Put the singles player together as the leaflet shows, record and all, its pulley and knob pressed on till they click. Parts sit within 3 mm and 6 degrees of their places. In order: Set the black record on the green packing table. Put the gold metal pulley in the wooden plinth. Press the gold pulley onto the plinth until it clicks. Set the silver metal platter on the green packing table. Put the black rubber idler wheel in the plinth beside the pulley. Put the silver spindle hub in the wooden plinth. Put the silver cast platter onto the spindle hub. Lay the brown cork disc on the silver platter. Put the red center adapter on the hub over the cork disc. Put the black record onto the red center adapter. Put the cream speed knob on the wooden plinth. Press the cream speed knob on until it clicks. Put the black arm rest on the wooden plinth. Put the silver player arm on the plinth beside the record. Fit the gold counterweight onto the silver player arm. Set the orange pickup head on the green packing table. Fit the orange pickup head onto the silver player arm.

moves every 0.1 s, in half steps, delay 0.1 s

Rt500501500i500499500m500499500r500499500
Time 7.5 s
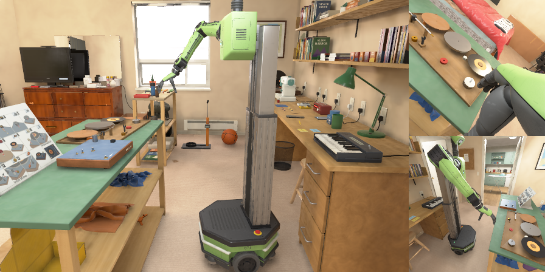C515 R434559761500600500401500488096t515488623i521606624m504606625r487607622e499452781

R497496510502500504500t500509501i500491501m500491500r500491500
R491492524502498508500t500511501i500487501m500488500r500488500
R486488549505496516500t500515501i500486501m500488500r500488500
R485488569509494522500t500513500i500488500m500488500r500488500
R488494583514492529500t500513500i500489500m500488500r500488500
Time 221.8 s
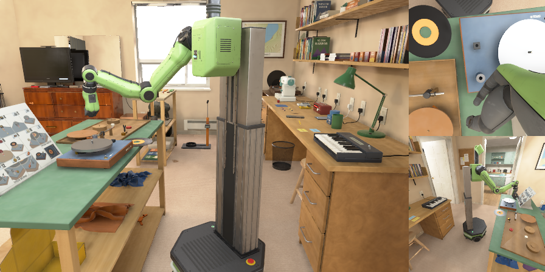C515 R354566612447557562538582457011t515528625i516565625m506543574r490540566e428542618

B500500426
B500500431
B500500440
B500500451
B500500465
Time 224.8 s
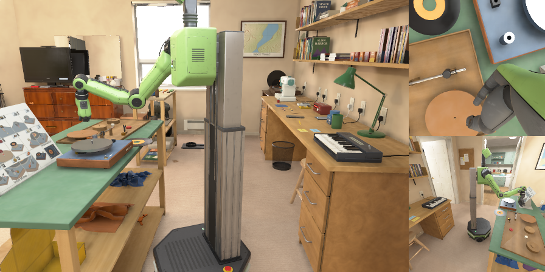C515 R336579633458558570530582451011t515528625i516565625m506543574r490540566e411553627

hold
hold
R502502500
hold
R500504500
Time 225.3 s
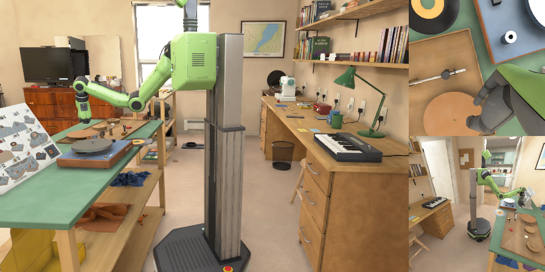C515 R336581633458557570530582451011t515528625i516565625m506543574r490540566e410556627

R500518500500498500500
R500536500500496500500
R498556500500494500500
R498568500500492500500
R502566500500492500500
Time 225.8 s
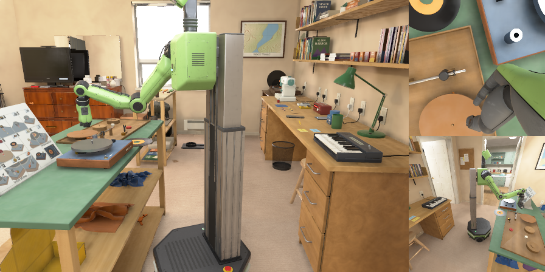C515 R336588633456557569531582452011t515528625i516565625m506543574r490540566e412558627

R502554500500492502500
R502540498500494502500
R502526498
R502514498500498500500
hold
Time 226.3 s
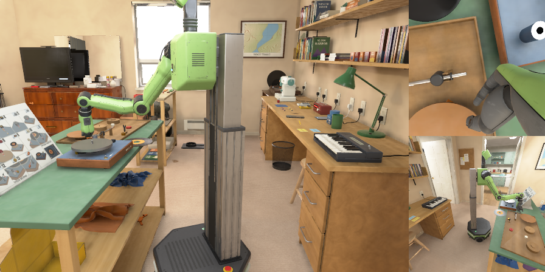C515 R336601633452557566533582453011t515528625i516565625m506543574r490540566e416561627

hold
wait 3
R498498500
hold
hold
hold
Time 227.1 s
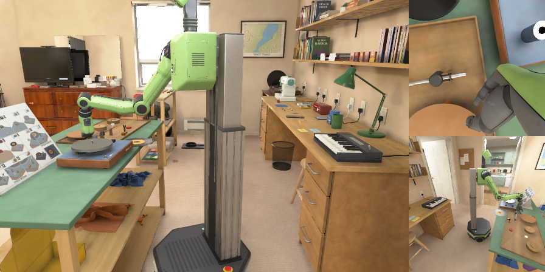C515 R336601633452557566534582454011t515528625i516565625m506543574r490540566e416561627

R496508506500502500500
R493518510
R489520513500504500500
R491518510
R490514508500502500500
R490512508500502500500
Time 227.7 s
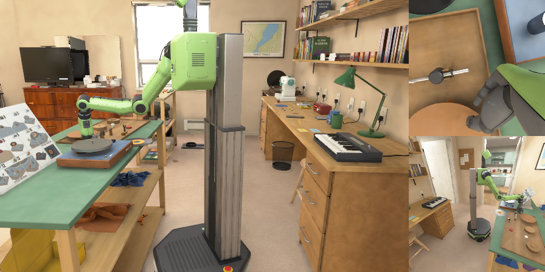C515 R334605636453557567533582453011t515528625i516565625m506543574r490540566e415560627

R489508511500504500500
R487508511500504500500
R487504511500504500500
R488502509500504500500
R494500506
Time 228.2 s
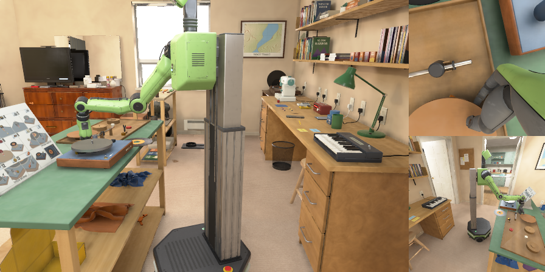C515 R331607639455557569532582452011t515528625i516565625m506543574r490540566e412558627

hold
hold
Rt500506500i500495500
hold
Rt500506500i500495500
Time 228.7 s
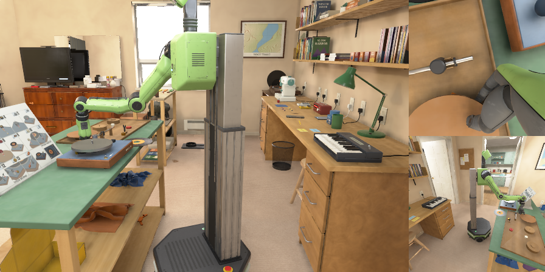C515 R330607639456557569531582452007t515531625i516563626m506543574r490540566e411557627

Rt500505500i501495500
Rt500505500i501495500
Rt500505500i501495500
Rt500501499i500498499
Rt500507497i500494497m500500499r500500499
Rt501512495i502489495m500500497r500500497
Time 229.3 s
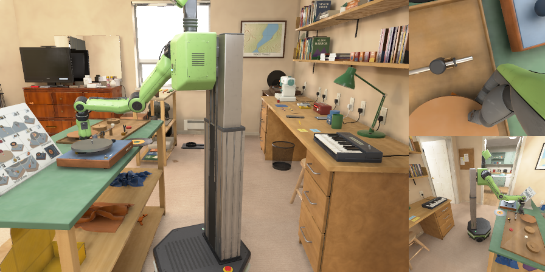C515 R330607639456557569531582452000t515536625i516557626m506543574r490540566e411557627

Rt501515494i502487495
Rt501514495m500500497r500500497
Rm500500497r500500497
Rm500500497
Rm500500497r500500497
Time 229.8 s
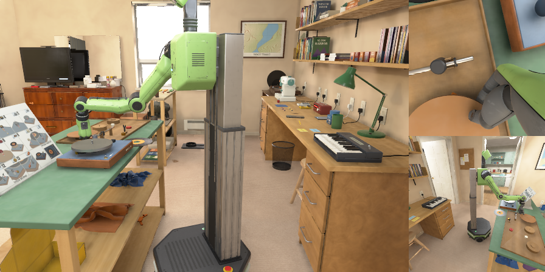C515 R330607640456557569531582452000t515538624i516555625m506543570r490540561e411557627

hold
Rm500500497r500501497
hold
R498502496
Rm500500497r500501498
hold
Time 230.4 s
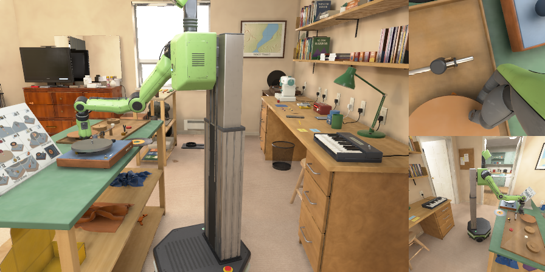C515 R330607640456557569531582452000t515538624i516555625m506544566r490541557e411557627

R500502498
Rm500501499r500501500
hold
R502498502502494502500
R504494506504488504500
R510492509506482506500
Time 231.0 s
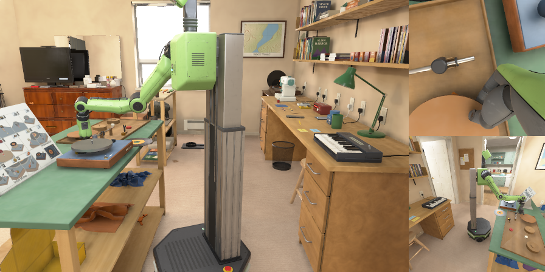C515 R331607640453556569531583454000t515538624i516555625m507545563r490543556e412558627

R513488511508478508500
R515486511508476508500
R515482511510476507500
R515484511510478509500
R515484513511478511500
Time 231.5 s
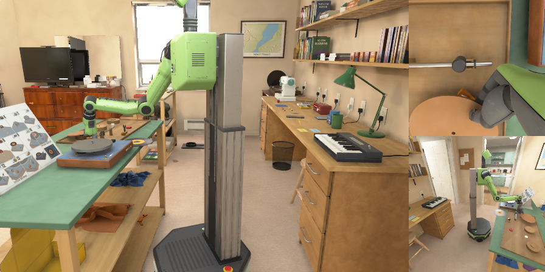C515 R333603642437547561534588467000t515539624i516554624m507545563r490543556e421563634

R511484515511478511500
R509482516511480513500
R509482514511480513500
R511482513511480513500
R509482514511480515500
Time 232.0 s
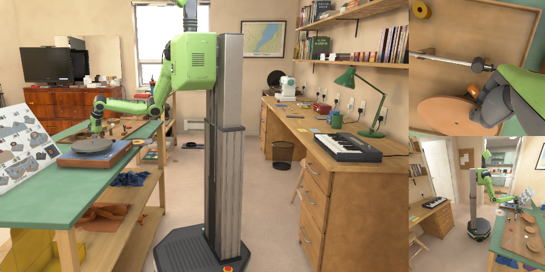C515 R335598645422534552528594481000t515539624i517553624m507545563r490543556e431566642

R509482516509482516500t503513496i502491497
R509482514509482516500
R511482511509480518500
R509482512509482518500
R509482514507484516500
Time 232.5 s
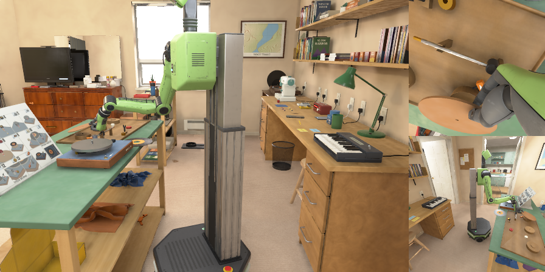C515 R337593648410519539517598492000t516539624i518553624m507545563r490543556e441566652

R507482516507484516500
R507482516507484516500
R505482514505482516500
R507480512505482516500
R507480512505482516500
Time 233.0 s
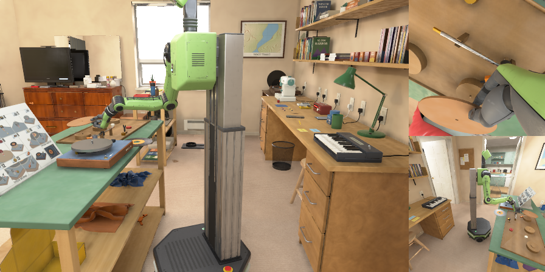C515 R339588651403504525504600499000t516539624i518553625m507545563r490543556e448561664

R505478512503482514500
R503476510503484512500
R502474506503488510500
R500466498500498506500
R500458494500506502500
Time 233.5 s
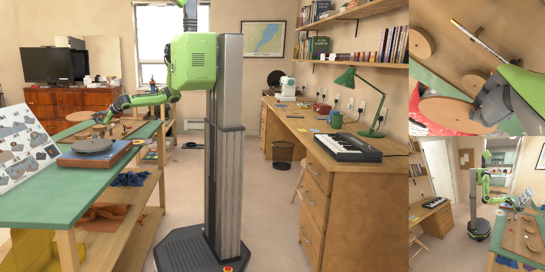C515 R340582653401494512494600501000t516539624i518553624m507545563r490543556e452552675

R498454494500512502500
R498456496500512500500
R498464498500512500500
R500474500500508500500
R500486500
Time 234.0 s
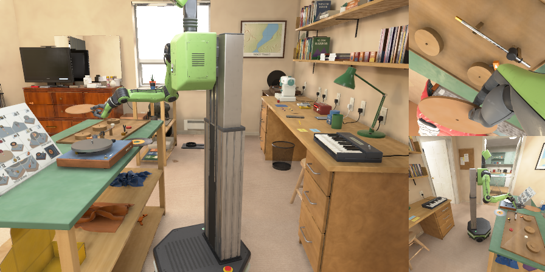C515 R340571652403493522493600501000t516539624i518553624m507545563r490543556e449551676

hold
hold
hold
hold
hold
R500498502t503513495
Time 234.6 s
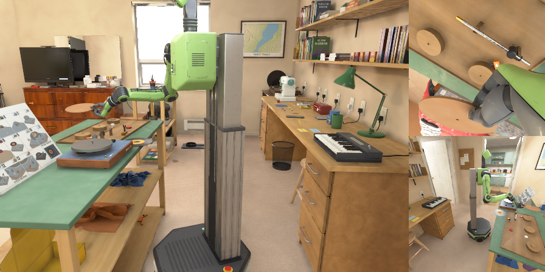C515 R340570652403493522493600501000t516539624i518553624m507545563r490543556e448551676

hold
hold
R500498500500500500500
hold
R500498500500502500500
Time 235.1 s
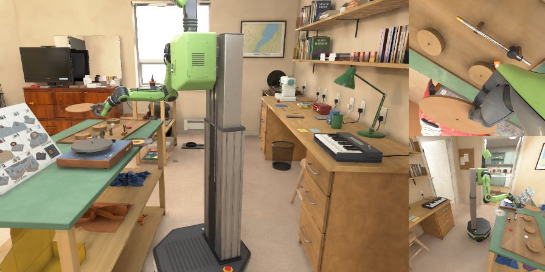C515 R340570653403493523493600501000t516539624i518553625m507545563r490543556e448550676

R502498498498506498500
R502498496496510498500
R503498490492516496500
R505498486488520493500
R507498482488522493500
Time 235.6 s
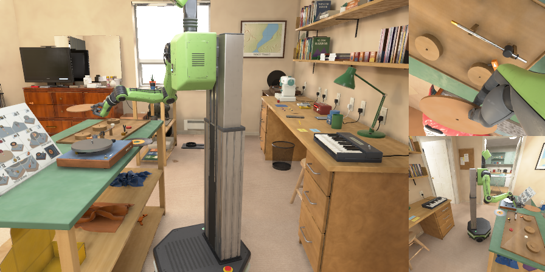C515 R340570652405497531496600497000t516539624i518553625m507545563r490543556e447553673

R509496482488520491500
R509496482490518493500
R509496484490514493500
R505498488494510494500
R504498492496506496500
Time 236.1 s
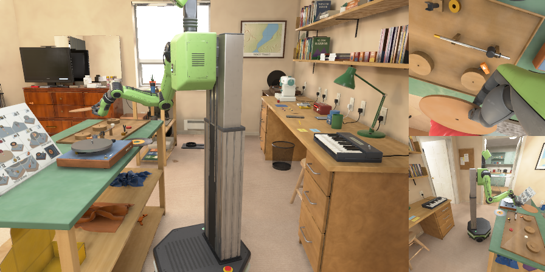C515 R343570648411507545502599488000t516539624i518553625m507545563r490543556e442560663

R502498496498504498500
hold
hold
R500500500
hold
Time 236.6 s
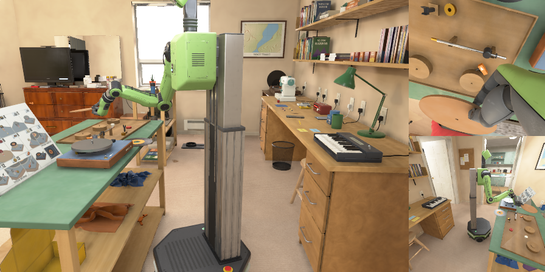C515 R343570647412509547503599486000t516539624i518553625m507545563r490543556e441561660

R500490500e500490502
R500472500e500474502
R500456500e500460502
R502450500e500454502
R502454500e500454502
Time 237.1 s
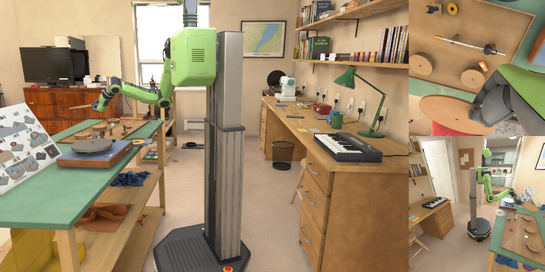C515 R343564647412509547503599486000t516539624i518553625m507545563r490543556e441557660

R500464500e502460502
Rt503514495i500492497e502478502
hold
R500500500
hold
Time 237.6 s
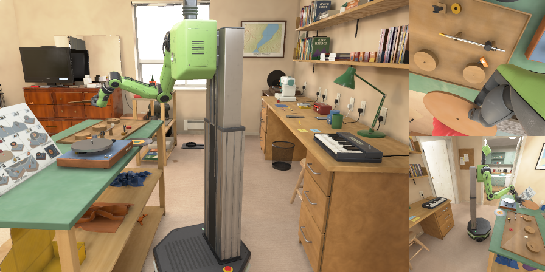C515 R343558647412509547503599486000t517540624i516554625m507545563r490543556e441549660

hold
hold
B500500510
B500500527
B500500545
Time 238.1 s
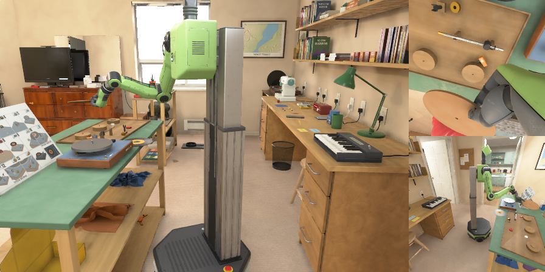C515 R342558644412509546503599486000t517540624i516554625m507545563r490543556e440549660

R498500496 B500500553
B500500549
R500498498 B500500536
B499500517
R502500502 B493500511
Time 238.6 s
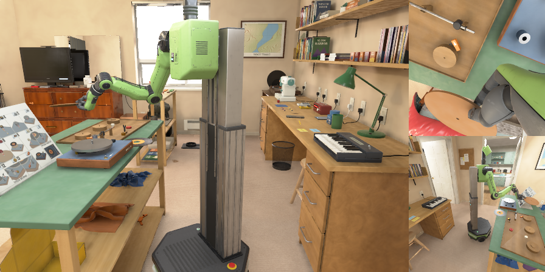C515 R334558619406509532505599487000t517540624i516554625m507545563r490543556e428549650

R502500504 B483500519
B472499537
R506496500 B461498554
B452497566
Rt501513495 B446496574
